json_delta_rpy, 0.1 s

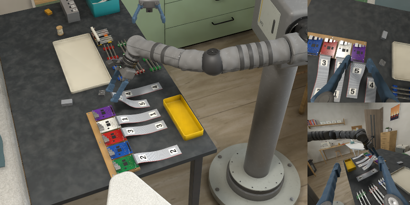R 551 -300 254, 21 97 -7, 98 -21 0, 124. L 777 17 115, 50 9 -86, 17 -98 0, 53. Camera 835 1363 1365, -12 -70 -70, -98 20 -3

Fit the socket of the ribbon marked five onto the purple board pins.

{"left": {"position": {"x": 1.1, "y": 0.9, "z": -11.4}, "grip": 0.34}}
